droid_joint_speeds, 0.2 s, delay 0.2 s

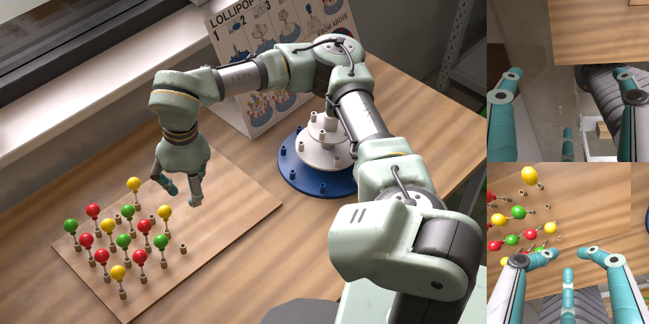R joints 83 67 -80 111 -130 116 -9, 435 -371 931, 0 0 -100, -97 -25 1, 34, tips 0 -25 146, 22 13 146, -21 13 146. L joints 115 41 -90 113 -107 121 -58, 415 180 1103, 0 0 -100, 0 -100 0, 142, tips 0 82 147, 71 -41 147, -71 -41 147. Torso joints 339. Base. Camera 87 348 1887, 21 -64 -74, -95 -31 0

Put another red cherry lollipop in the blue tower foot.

[-0.11, -0.51, -0.05, -0.21, -0.11, -0.13, 0.08, 0.76, 0.000, 0.000, 0.000, 0.000, 0.000, 0.000, 0.000, 0.000, 0.000, 0.00, 0.00, 0.00, 0.00, 0.00, 0.00, 0.00, 0.00, 0.000, 0.000, 0.000, 0.000, 0.000, 0.000, 0.000, 0.000, 0.000, 0.000, 0.000, 0.000, 0.00]
